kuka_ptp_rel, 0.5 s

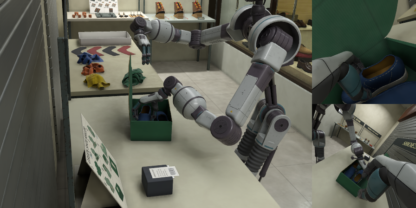R joints 60 56 -36 92 115 -91 -68, 621 -309 311, -3 22 -97, -14 96 22, 43, tips 21 26 153, 30 90 154, 5 89 155. L joints 43 25 -58 112 -2 -82 58, 631 -10 69, 18 3 -98, -98 4 -18, 65, tips 21 -13 153, 30 -99 154, 6 -99 154. Torso joints 544. Base. Camera 693 1938 945, -6 -92 -38, -100 5 3

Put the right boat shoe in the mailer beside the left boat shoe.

R: PTP_REL {A1 2.55, A2 -2.68, A3 -1.09, A4 -1.82, A5 -0.17, A6 -2.99, A7 -1.06}
L: PTP_REL {A1 2.35, A2 0.80, A3 1.08, A4 4.55, A5 2.96, A6 -5.01, A7 -1.04}
L: GRIP(68.2)
L: SET_thumb({thumb_x 0.1, thumb_y -0.9, thumb_z -0.5})
L: SET_middle({middle_x 0.0, middle_y -1.2, middle_z 0.0})
